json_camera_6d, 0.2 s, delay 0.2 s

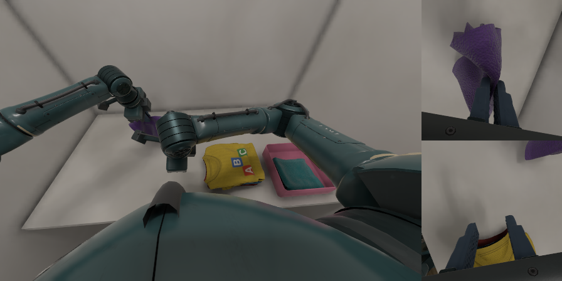R -104 52 445, -20 31 93, -5 -95 31, 38. L -259 -92 571, -3 31 95, -8 -95 31, 7. Base. Head -14 50. Camera 1336, 0 -64 -77
{"right": {"position": [-0.104, 0.052, 0.445], "rotation": [-0.978, -0.021, -0.208, -0.045, -0.950, 0.310], "gripper": 0.038}, "left": {"position": [-0.259, -0.092, 0.571], "rotation": [-0.997, 0.062, -0.056, -0.076, -0.949, 0.305], "gripper": 0.007}, "base": [0.000, 0.000, 0.000], "head": [-0.245, 0.873]}

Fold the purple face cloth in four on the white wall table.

{"right": {"position": [-0.104, 0.053, 0.444], "rotation": [-0.978, -0.021, -0.208, -0.045, -0.950, 0.310], "gripper": 0.038}, "left": {"position": [-0.257, -0.065, 0.571], "rotation": [-0.996, 0.063, -0.058, -0.072, -0.983, 0.168], "gripper": 0.004}, "base": [0.000, 0.000, 0.000], "head": [-0.245, 0.873]}
